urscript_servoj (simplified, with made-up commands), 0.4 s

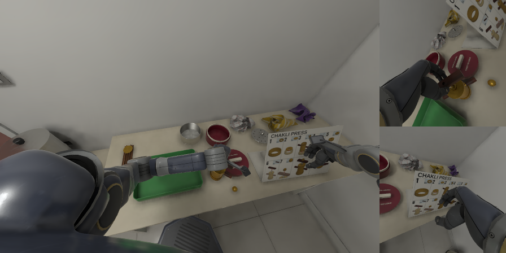R joints 75 68 -75 113 49 -84 41, 473 -325 313, 0 0 -100, 98 -21 0, 36, tips 15 21 124, 24 72 125, 6 72 125, -10 40 66, -21 39 59. L joints 19 34 -78 105 4 -88 55, 427 -22 176, 0 -1 -100, -98 18 -1, 19, tips 15 -30 125, 24 -64 125, 7 -64 125, -10 -43 56, -22 -41 51. Torso joints 702. Base. Head 20 49. Camera 107 26 761, 62 23 -75, 35 -94 0
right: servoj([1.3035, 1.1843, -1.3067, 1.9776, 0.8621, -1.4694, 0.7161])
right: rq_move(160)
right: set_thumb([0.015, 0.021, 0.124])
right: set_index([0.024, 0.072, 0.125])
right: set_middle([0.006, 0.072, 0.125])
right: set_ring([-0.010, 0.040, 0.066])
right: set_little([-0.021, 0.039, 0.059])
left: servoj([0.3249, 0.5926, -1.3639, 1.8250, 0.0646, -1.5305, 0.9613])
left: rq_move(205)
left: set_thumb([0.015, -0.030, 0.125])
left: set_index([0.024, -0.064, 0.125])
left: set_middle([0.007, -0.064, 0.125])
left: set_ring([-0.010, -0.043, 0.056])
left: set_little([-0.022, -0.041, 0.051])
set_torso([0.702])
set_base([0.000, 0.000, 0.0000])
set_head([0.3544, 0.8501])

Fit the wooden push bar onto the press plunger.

right: set_thumb([0.015, 0.022, 0.124])
left: servoj([0.3340, 0.5806, -1.3735, 1.8201, 0.0541, -1.5161, 0.9614])
left: rq_move(245)
left: set_thumb([0.016, -0.048, 0.119])
left: set_index([0.022, -0.056, 0.122])
left: set_middle([0.006, -0.053, 0.121])
left: set_little([-0.021, -0.041, 0.051])
set_base([0.000, 0.000, 0.0002])
